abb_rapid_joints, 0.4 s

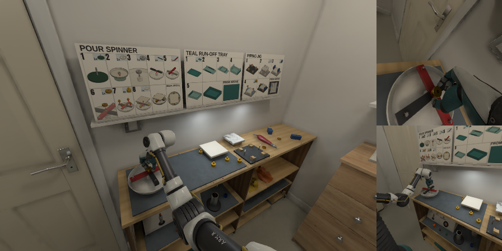R joints 48 8 79 25 -92 -27, 635 -238 103, 0 -1 -100, 86 51 -1, 20, tips 15 23 124, 15 71 126, 6 44 73, -10 40 64, -22 39 59. Torso joints 345. Base. Head -38 24. Camera 85 -60 618, 71 -56 -44, -61 -79 2
MoveAbsJ [48.0,8.0,78.8,25.0,-92.3,-26.8], vmax, fine, tool0;
g_MoveTo 19.7;
Set_thumb [14.6,22.6,124.1];
Set_index [15.0,70.9,125.7];
Set_middle [6.1,43.8,73.4];
Set_ring [-9.8,40.1,64.3];
Set_little [-21.7,39.1,58.9];
Set_torso [344.9];
Set_base [0.0,0.0,0.0];
Set_head [-37.5,24.0];

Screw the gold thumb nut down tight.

MoveAbsJ [55.6,11.4,65.7,40.2,-98.1,-50.5], vmax, fine, tool0;
g_MoveTo 19.4;
Set_thumb [13.8,22.4,124.1];
Set_index [14.7,70.5,125.6];
Set_middle [6.0,43.8,73.9];
Set_ring [-9.9,40.0,65.7];
Set_little [-21.5,39.1,59.0];
Set_base [0.0,-0.1,0.0];
